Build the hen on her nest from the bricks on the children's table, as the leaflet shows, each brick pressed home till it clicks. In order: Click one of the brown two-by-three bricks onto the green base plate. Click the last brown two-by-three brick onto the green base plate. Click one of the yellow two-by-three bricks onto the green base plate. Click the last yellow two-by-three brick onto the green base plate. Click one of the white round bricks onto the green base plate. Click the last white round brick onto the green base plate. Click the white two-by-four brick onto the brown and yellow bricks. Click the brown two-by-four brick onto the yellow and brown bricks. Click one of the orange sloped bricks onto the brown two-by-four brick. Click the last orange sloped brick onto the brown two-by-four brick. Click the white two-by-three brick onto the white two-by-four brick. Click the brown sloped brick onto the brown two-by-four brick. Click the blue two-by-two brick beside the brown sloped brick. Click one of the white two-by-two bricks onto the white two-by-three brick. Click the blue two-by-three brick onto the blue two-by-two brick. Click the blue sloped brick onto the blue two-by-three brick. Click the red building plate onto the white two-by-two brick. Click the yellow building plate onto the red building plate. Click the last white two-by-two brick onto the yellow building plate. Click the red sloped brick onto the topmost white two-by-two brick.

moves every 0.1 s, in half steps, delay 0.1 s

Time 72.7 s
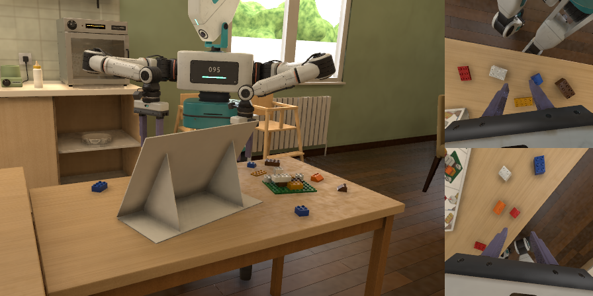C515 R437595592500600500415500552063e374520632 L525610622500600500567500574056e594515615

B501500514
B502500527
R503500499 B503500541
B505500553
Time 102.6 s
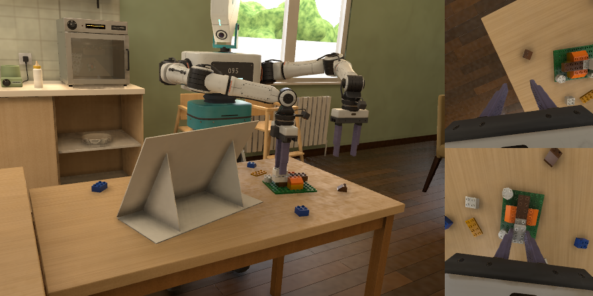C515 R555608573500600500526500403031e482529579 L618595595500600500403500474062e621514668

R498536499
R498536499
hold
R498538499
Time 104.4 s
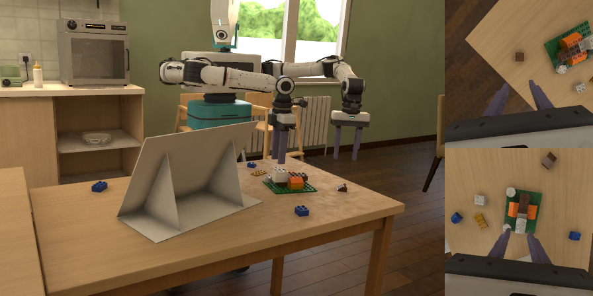C515 R549593573500600500526500403047e471520575 L617598589500600500403500524056e618518662

R395458505 L491518467498584499500
R390466504 L493518468498584499500e480514472
R387470505 L493518468500586500500e476512471
R387476505 L493518468500586500500
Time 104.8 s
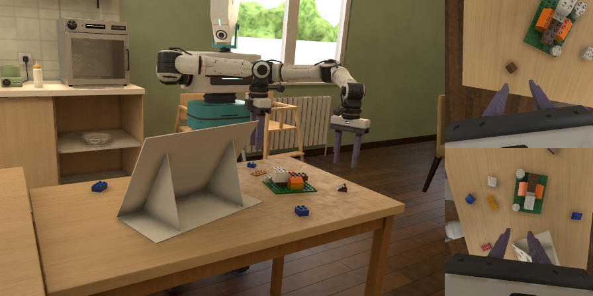C515 R526584574501600499526499403047e447515572 L616603582500600500437500578056e613522655

R392492506 L493518468500584500500
R402512505 L492518470498582499500
R434540503 L494518474498572499500
R472558502e476520503 L496516478500558500500
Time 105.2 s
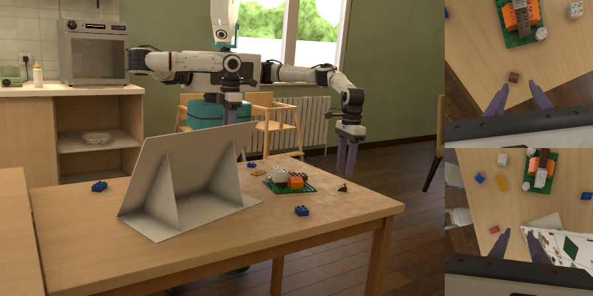C515 R504584575501600500526499403047e427517574 L614606575500600500496500600056e607527648

R493552500 L497520483500540500500
R497534501 L498520492498522499500
R499516502 L499512497498510499500
hold
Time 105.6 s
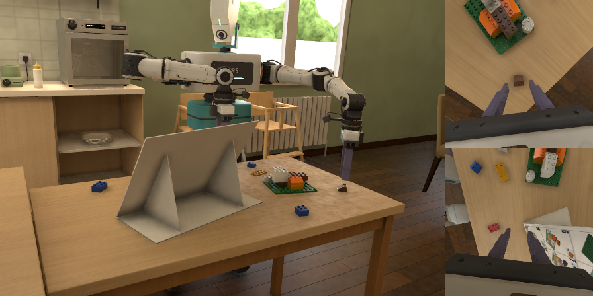C515 R502593575500600500526500403047e427520574 L613610572500600500522500597056e604530646

hold
hold
L500512500
L501526498
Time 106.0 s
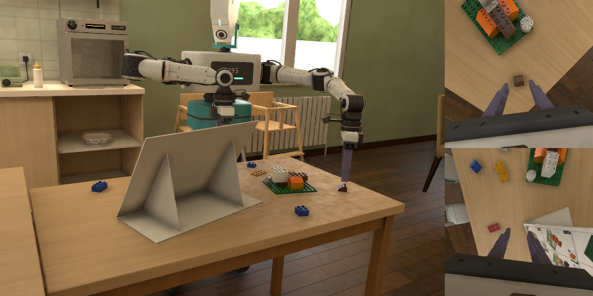C515 R502593576500600500526500403047e427520574 L613612572500600500523500597056e604530646

L501538498
L500540500
L500530500
L500518500500502500460
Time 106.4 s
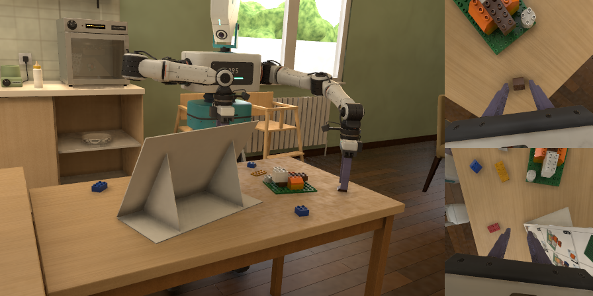C515 R502593575500600500526500403047e427520574 L613619572500600500523500597056e602535645

L500508500500502500460
L500502500500500500460
hold
L500500500500500500460
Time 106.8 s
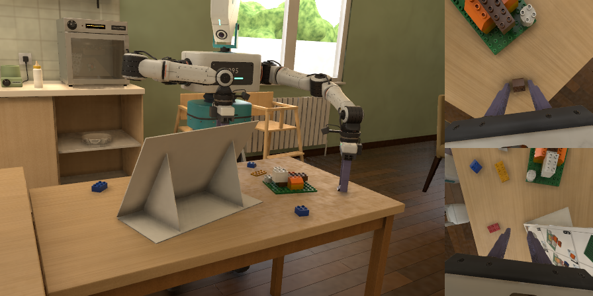C515 R502593575500600500526500403047e427520574 L613620572500600500524500597031e602535645

L500500500500500500469
L500496500
L494480501500498500500
L486462503500494500500
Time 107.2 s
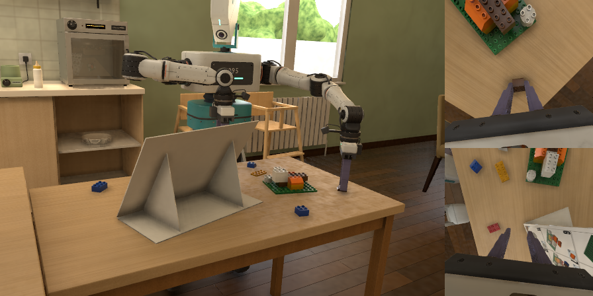C515 R502593575500600500526500403047e427520574 L613619572500600500523500597030e603534645

L458448505500486500500
L427442508502476501500
L406448513502470501500
L396458513501466503500e499458502
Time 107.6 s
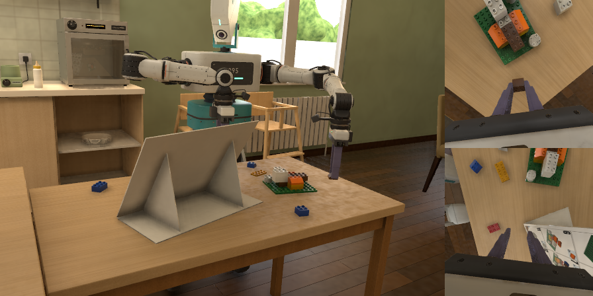C515 R502593575500600500526500403047e427520574 L598607574501600500506500600030e606525647

L394466512501466503500
L397470512502466501500
L412480512500470500500
L429488507499476502500
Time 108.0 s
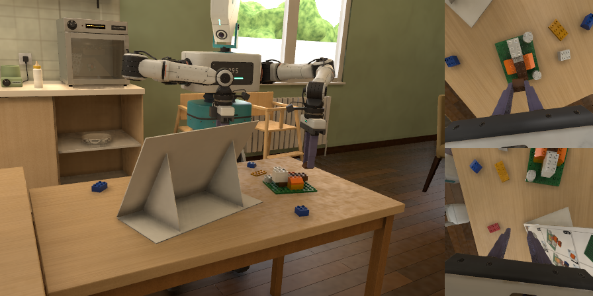C515 R502593575500600500526500403047e427520574 L576600576501600500481500598030e603518645

L455502505501484503500
L476512503
L490510500500498500500
hold
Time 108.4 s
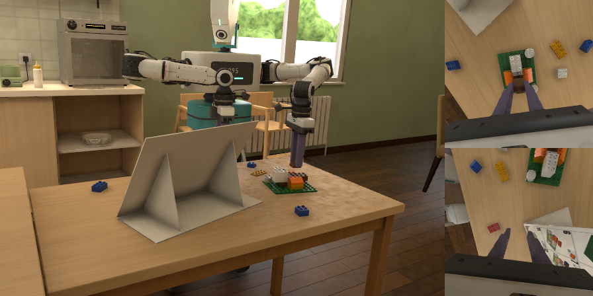C515 R502593575500600500526500403047e427520574 L569601577500600500474500597030e601519644

hold
hold
L502506501
L502510501500502500500
L502516501
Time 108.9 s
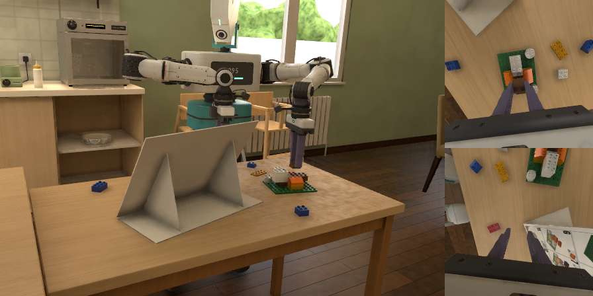C515 R502593575500600500526500403047e427520574 L570602577500600500475500597030e601519644

L501520498
L501520498
L500518500
L500514500
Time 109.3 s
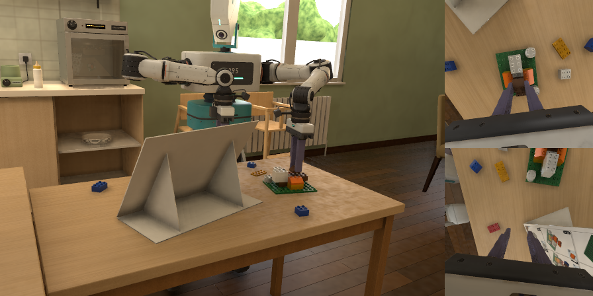C515 R502593575500600500526500403047e427520574 L570607577500600500475500597030e601521643

L499512502
L499516502
L500522500
L500526500
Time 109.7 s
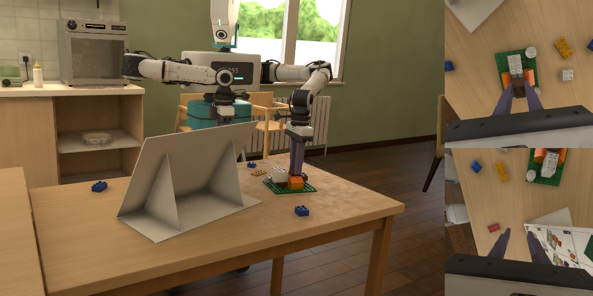C515 R502593576500600500526500403047e427520574 L570609577500600500474501597030e601523643

L500526500
hold
hold
hold
L500512500
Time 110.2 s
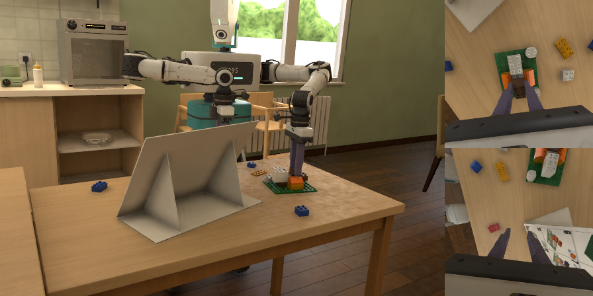C515 R501593576500600500526500403047e427520574 L570609577500600500474500597030e600523643

L500502500500500500516
L500500500
hold
hold
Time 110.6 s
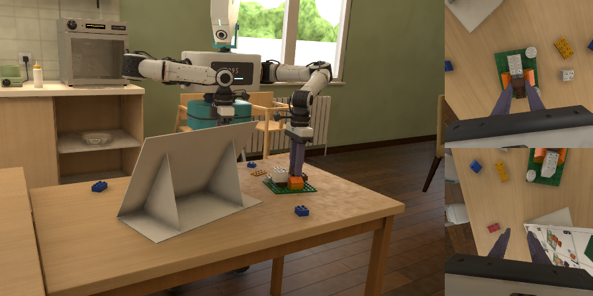C515 R502593575500600500526500403047e427520574 L570609577500600500474500597046e601523643

L500496500
L502476501
L511456505500498500510
L544450521500492500500
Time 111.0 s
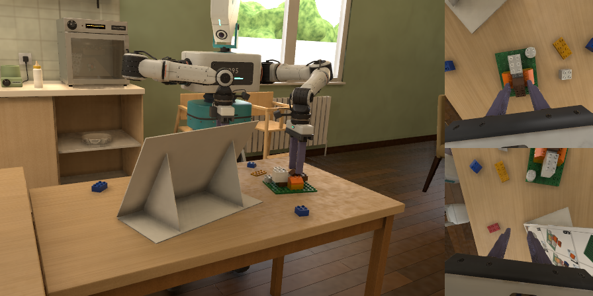C515 R502593575500600500526500403047e427520574 L571604578500600500474500597056e602520644

L580458536500488500500
L600478545502484501500e557482561
L605496548502482501500e555492565
L607506549500484500500e551498567
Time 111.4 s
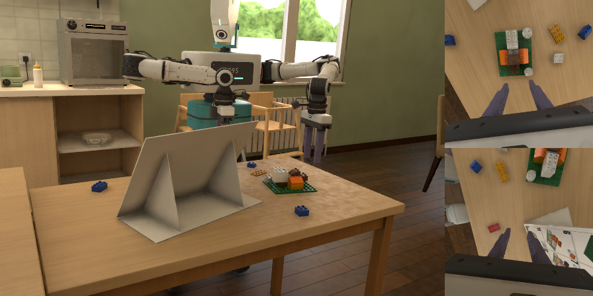C515 R502593575500600500526500403047e427520574 L591598587500600500463500593056e614516658

L608508551500484500500
L608508551503482499500
L608508551503482499500
L608508551501484498500
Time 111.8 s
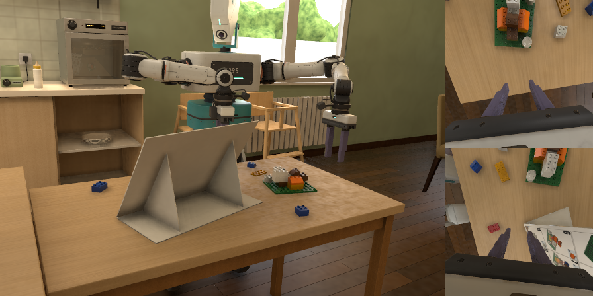C515 R502593575500600500526500403047e427520574 L615600598500600500451500587056e623518672

L608508551500484500500
L607508549500482500500
L608508548501482498500
L607506549501484498500e510504528
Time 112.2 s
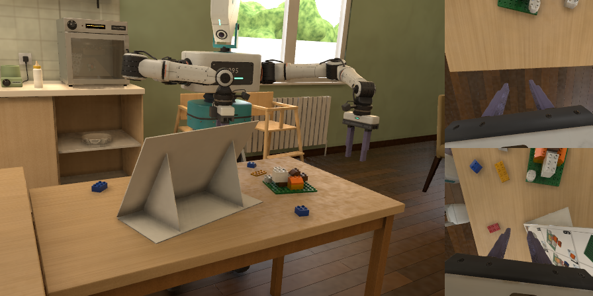C515 R502593575500600500526500403047e427520574 L640602610500600500440500580056e627521683

L605508553501484498500e507502529
L601508562498482499500
L594508572500482500500
R500500500 L579508586501482498500
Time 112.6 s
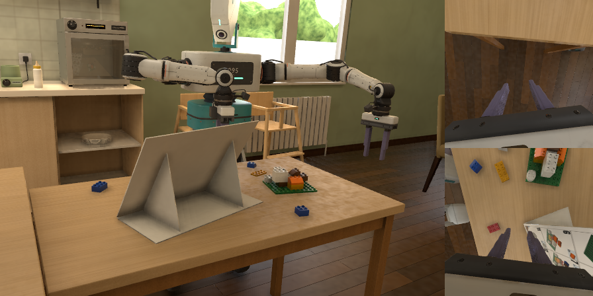C515 R502593576500600500526500403047e427520574 L662604624499600500430500571056e629522690

L561508598501482498500
L547506608501482498500
L538508611501482498500
L534508613500482500500
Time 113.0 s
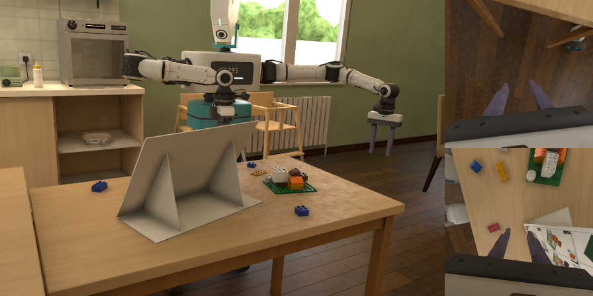C515 R502593575500600500526500403047e427520574 L674605648500600500420500560056e631524708

L531506614500484500500
L531506614500484500500
L531508614500482500500
L531508614502482501500
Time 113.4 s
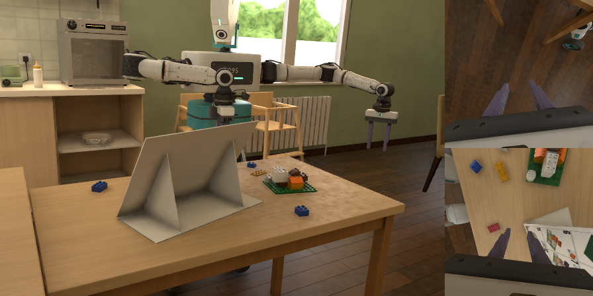C515 R502593575500600500526500403047e427520574 L681607673500600499413500549056e628527726

L531508614502484501500
L533508615501484498500
L533508615501482498500
L531508614500482500500
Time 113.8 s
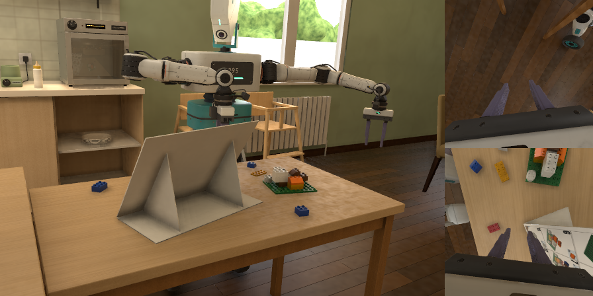C515 R502593575500600500526500403047e427520574 L687609699500600500407500537056e624529737

L532508609502484501500
L528506597503486499500
L522506581501488498500
L516504557501492498500
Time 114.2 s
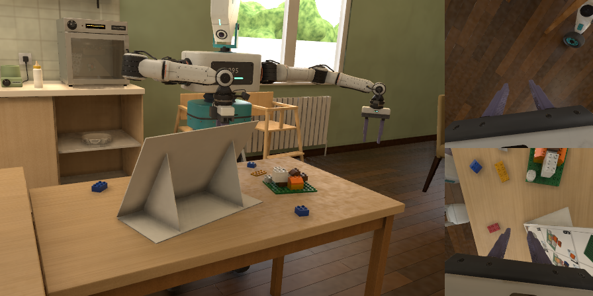C515 R502593575500600500526500403047e427520574 L693610721500600499404500527056e622530741

L509502536500496500500
L504502515500498500500
hold
hold
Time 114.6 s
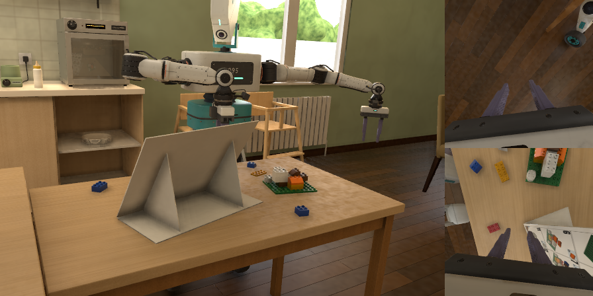C515 R502593575500600500526500403047e427520574 L695611726500600500403500525056e622530740

hold
hold
hold
L501500498
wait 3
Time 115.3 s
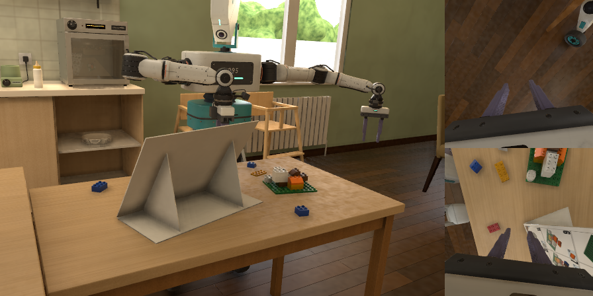C515 R502593575500600500526500403047e427520574 L695611725500600500403500525056e622530740

B497500497
B490500488
B479500475
L498498499 B468501463
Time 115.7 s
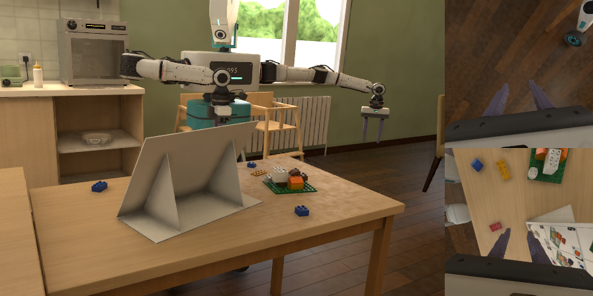C515 R495594579500600501522501402047e421520580 L694611721500600500404500528056e622530739

R497498501 B458502452
R497500501 L501500498 B450503443
B444503435
L500500500 B439504430
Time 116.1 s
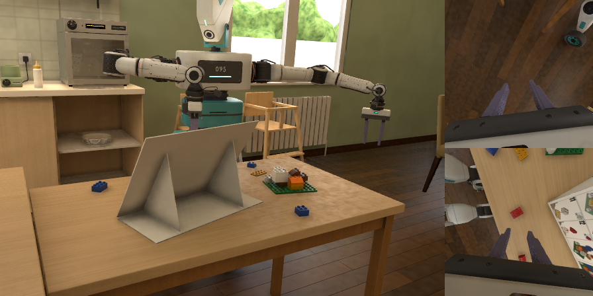C515 R468594600500600501505501400047e394520615 L688611706500600500410500544056e621530736

R499498502 B437504427
L500500500 B437504427
B438504428
B441504432
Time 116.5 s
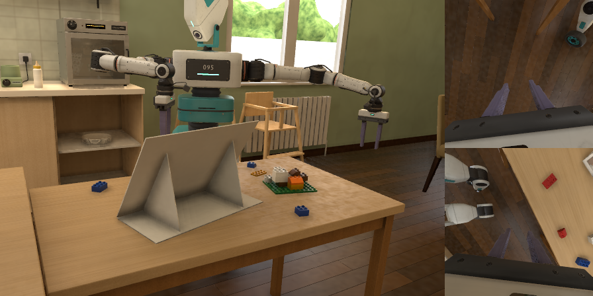C515 R438593635500600500482500402047e370520666 L677610688500600500423500564056e618530732

B447504438
L502502501 B454503446
B463502456
R501502498 B472501468
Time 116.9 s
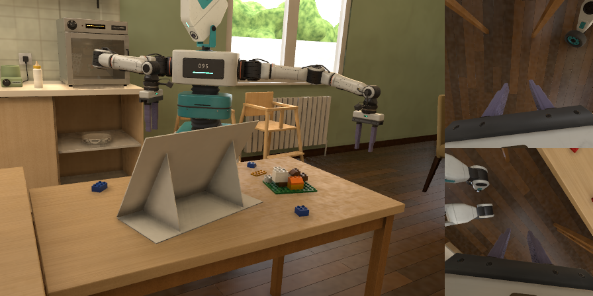C515 R422593665500600500465500406047e360520707 L666610676500600500435500576056e616530730

R502502497 L502502501 B483500480
B494500491
L502500501 B505500494
B516500487
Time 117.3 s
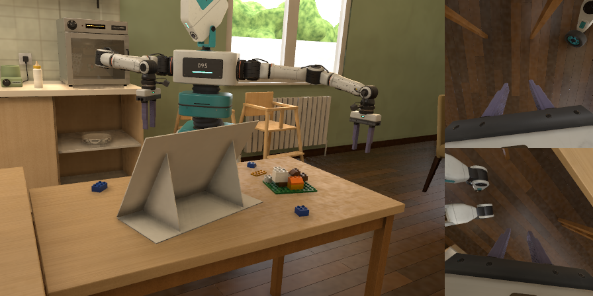C515 R419593671500600500462500408047e359520715 L664611673500600500438500578056e615530728

R499500497500500500500 B526499475
R498502499 L496500495 B535498465
L496500495 B544498457
B551498451
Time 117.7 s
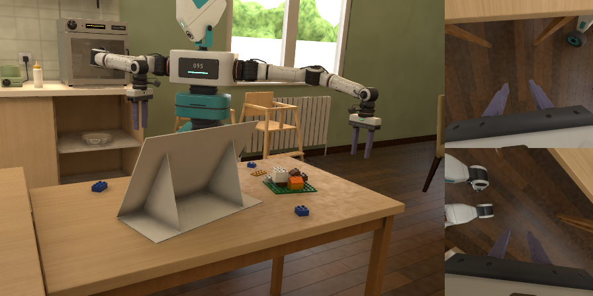C515 R407593664500600500452500412047e351520713 L650610640500600499446500584056e607530700

B557497445
B561497440
R497500501 L498498499 B563496438
B564496437
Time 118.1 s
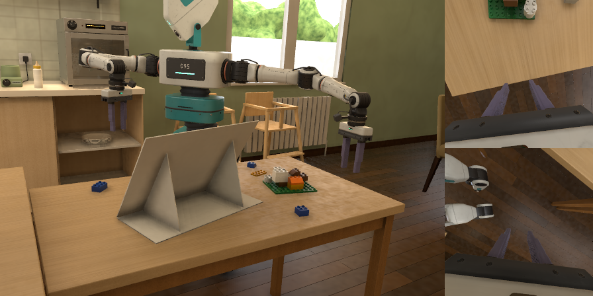C515 R382593653500600500437500422047e337520712 L617611584500600500463500593056e587530652

B564496438
B562497440
B557497445
L502500501 B550497451
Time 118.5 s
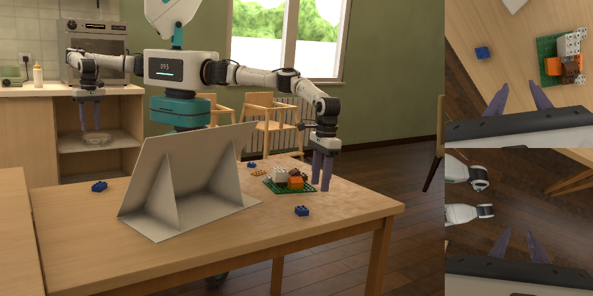C515 R356593646500600500424500435047e322520713 L574611535500600500481500598056e556530607

B543498458
B535499465
R501500498 L503500502 B526499475
B515500485
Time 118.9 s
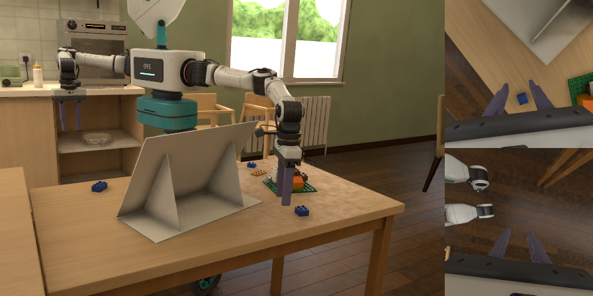C515 R340594645500600500417500444047e314520715 L544611511500600500492500600056e535530584

R503498499 L505498503 B507500496
B511500512
B524501530
B538502546
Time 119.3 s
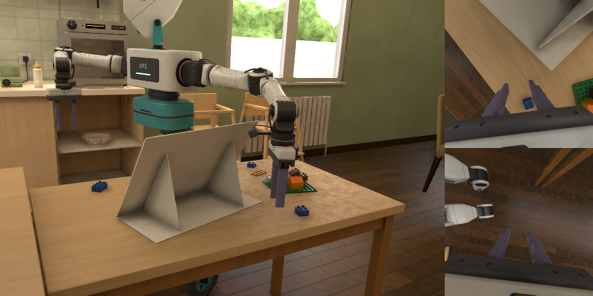C515 R337593637500600500419500441047e309520706 L547610511500600500488500599056e534530583

L499504497 B546502554
R499502497 B546502553
B538502544
R502500501 B524501528
